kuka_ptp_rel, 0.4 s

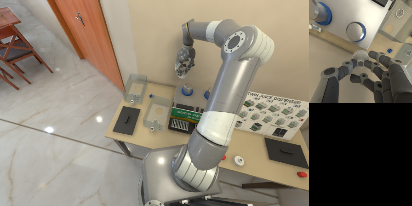R joints 39 44 41 80 -56 80 -106, 680 -161 308, 0 -6 -100, 0 100 -6, 18, tips 0 -22 176, 30 31 178, 0 20 178, -30 -16 151. Torso joints 823. Base. Camera 12 147 920, 56 -8 -82, -15 -99 0

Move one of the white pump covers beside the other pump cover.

PTP_REL {A1 11.81, A2 -12.77, A3 4.23, A4 15.81, A5 6.74, A6 -4.77, A7 2.53}
GRIP(3.5)
